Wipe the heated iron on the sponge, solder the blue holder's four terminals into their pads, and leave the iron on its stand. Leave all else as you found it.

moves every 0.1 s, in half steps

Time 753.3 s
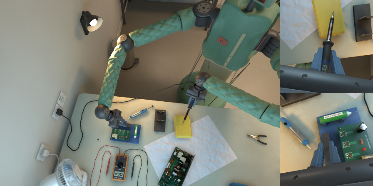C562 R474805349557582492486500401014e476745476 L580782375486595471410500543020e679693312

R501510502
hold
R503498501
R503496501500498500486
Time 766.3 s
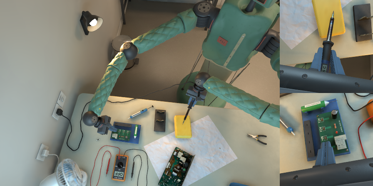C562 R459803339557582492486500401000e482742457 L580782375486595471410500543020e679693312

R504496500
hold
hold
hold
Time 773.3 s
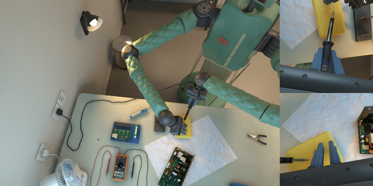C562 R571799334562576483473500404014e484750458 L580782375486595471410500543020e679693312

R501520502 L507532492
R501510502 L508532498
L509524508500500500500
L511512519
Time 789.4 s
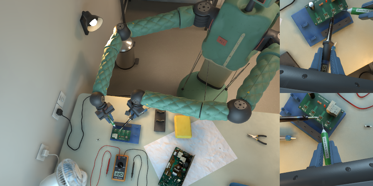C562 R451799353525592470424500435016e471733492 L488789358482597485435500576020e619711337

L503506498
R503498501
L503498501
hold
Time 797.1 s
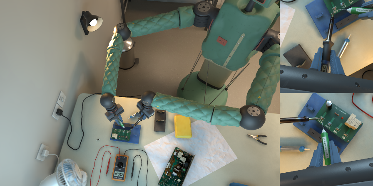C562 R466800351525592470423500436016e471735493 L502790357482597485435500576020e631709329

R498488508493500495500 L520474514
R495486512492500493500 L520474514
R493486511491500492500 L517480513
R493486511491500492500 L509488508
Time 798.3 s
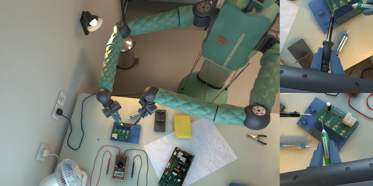C562 R463797354532587461423500436016e470737500 L506783360482597485435500576020e634705328

L518466503491486505500
R505496501500502500500 L531494505486478508500
R511496496497508499500 L536504502484472509500
R521498488495514499500 L537508504483470507500
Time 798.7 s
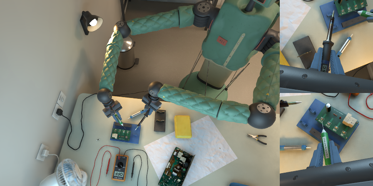C562 R464797353531586459421499439016e470737500 L512781360481594472423503563020e636699327

R531498482495522499500 L537508504482470508500
R538498478492530498500 L538508506482470508500
R543496478489532497500e500502500 L540506505482470508500
R543496478489534497500 L538508506482470508500e480494514
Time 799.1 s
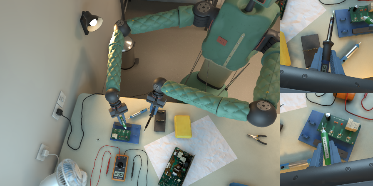C562 R472797348522582448409498458016e470737503 L520783361483588455410505543020e635696328

R543496475489534497500 L538508506484470509500
R543498475489534497500 L538508506484470509500
R544498477489534497500 L540508505482470508500
R543496478489534497500 L538510506482472508500
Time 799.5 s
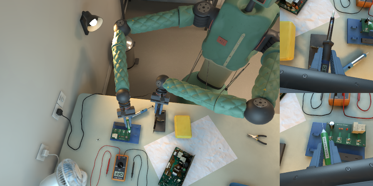C562 R480797343511578438402497480016e470736503 L527786362488581442403503524020e632694330

R543496478489534497500 L536520507483474507500
R543498478489534497500 L531532505487478505500
R543502478489534497500 L518538503493486504500
R537508481491530496500 L508536502
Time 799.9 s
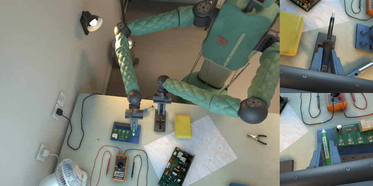C562 R489798338494572431400500508016e471739500 L533794363495575434400500508020e629698332

R524518489495520499500e507524475 L503522501
R511528496
R504518500498502501500
R504506502
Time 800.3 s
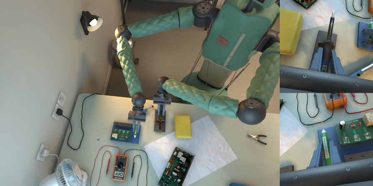C562 R491803337490571430401500514016e471743498 L532796363495575434400500508020e628700332

hold
hold
hold
R500510500 L503510501
R500520500 L503522501
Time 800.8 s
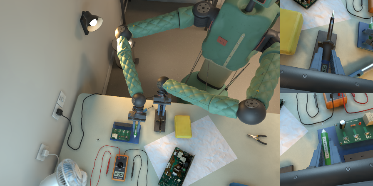C562 R491804337490571430401500514016e472744498 L533796363495575434400500508020e628701332

R501522502 L503528501e487522505
R503514501 L503526501
R503504501 L503520501
R503498501502500499516 L503512501
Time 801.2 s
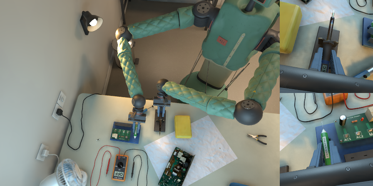C562 R491808337490571430401500514016e472746497 L533803363495575434400501508020e626704333

R503498501
hold
hold
L503498501498500501522
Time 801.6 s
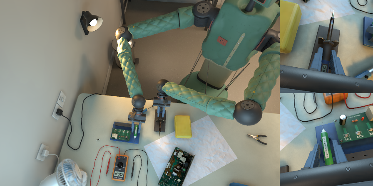C562 R491808337490571430401500514032e472746497 L533804363495575434400500508020e626704333

hold
hold
hold
R504494502
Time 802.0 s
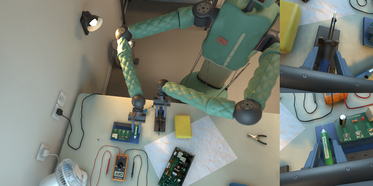C562 R491808337490571430401500514032e472746497 L533804363494574433400500508042e626704333

R505478509
R506458518 L502494503
R506438527 L503476510
R504424530498502501500e492470523 L504456519
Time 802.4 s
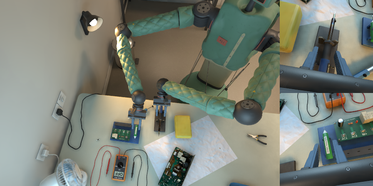C562 R492798341490571430401500514032e471743501 L533801364494574433400500508042e626703333

R487418533498508501500e493468527 L505436525
R463422533499514503500e494474526 L504424528
R434440526498524504500e497486523 L505414532
R412456516494530506500e499494510 L505412532
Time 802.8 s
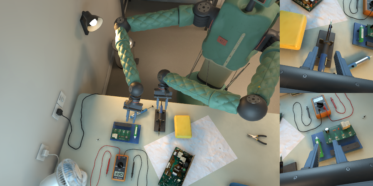C562 R481784347479569431404499528032e470736508 L533784371494574433400500509042e627694334

R401466516494534506500e500498507 L503428526
R397468518494536506500e500500507 L503448517
R402468522492536507500e500502504 L505472509
R400466527492536507500e500502504
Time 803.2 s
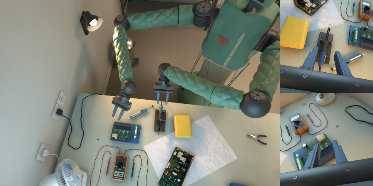C562 R458778352458564436415497552032e469735512 L534775374494574433400500508042e627688335

R403468533494536506500e500502504 L503496501
R403468535495536507500e500500500
R405470539495534507500
R407470542494534506468 L503498501
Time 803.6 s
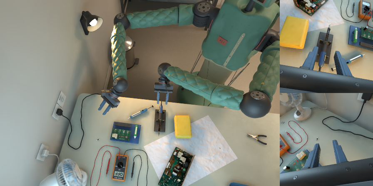C562 R436772360440560447431496573032e469734515 L533775374494574433400500508042e627688336

R409472546494536506500
R409472550493536508500e500498496
R414474552493534508500
R415474556494536506500
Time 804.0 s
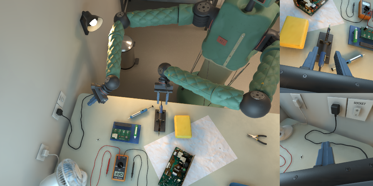C562 R416767370425555462453498588000e469733518 L534775374494574433400500508042e627688335

R415478561494536506500
R416484555494534506500
R415508537496526505500e500510477
R418530515498516504500e500514461
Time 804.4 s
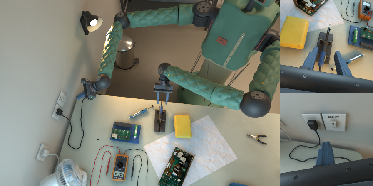C562 R397767380417551477473500596000e469734518 L534775374494574433400500508042e627688335

R411534505
R414526503
R425510506
R442500508
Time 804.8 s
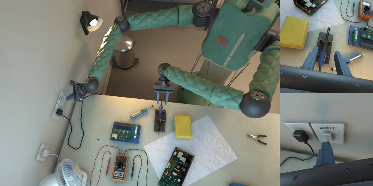C562 R379773381416551479476500597000e469736512 L533775374494574433400500508042e627688335

R463494508
R479494503
R489496502
R497496499
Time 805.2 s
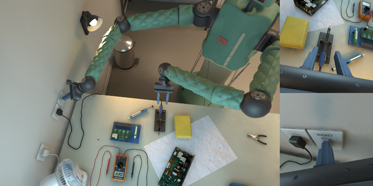C562 R375772382416550479475500597000e470736511 L534775374494574433400500508042e627688335

R515494498
R536490495
R565480493e500496500
R585468495500500500532
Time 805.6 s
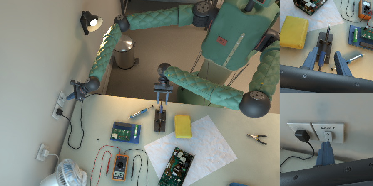C562 R384770381416550479475500597000e469735513 L533775374495574433400500508042e627688335

R584452502
R571444507500500500540
R549452509500500500540
R533466509500500500526
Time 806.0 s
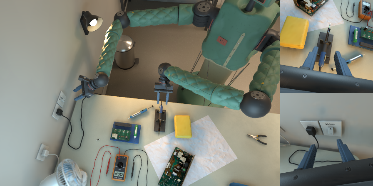C562 R397761382416550478475500597060e469732518 L534775374494574433400500508042e627688335

R518480503
hold
hold
R503494501
hold
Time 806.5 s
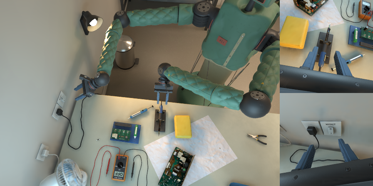C562 R399759382416550478475500597060e469732519 L533775374494574433400500508042e627688335

hold
hold
R503494501
hold
hold
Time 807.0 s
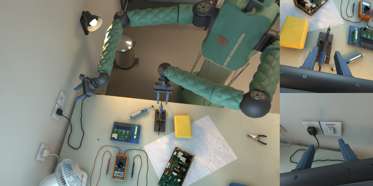C562 R399759383416550478475500597060e469732519 L534775374494574433400500508042e627688335

hold
hold
hold
hold
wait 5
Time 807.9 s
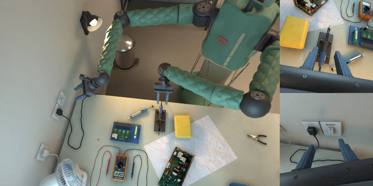C562 R399759383416550478475500597060e469732519 L534775374494574433400500508042e627688335

hold
hold
hold
hold
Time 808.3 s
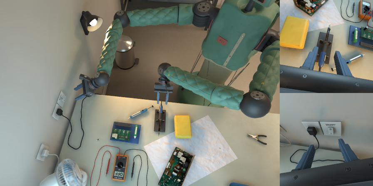C562 R399759383416550478475500597060e469732519 L534775374494574433400500508042e627688335

done
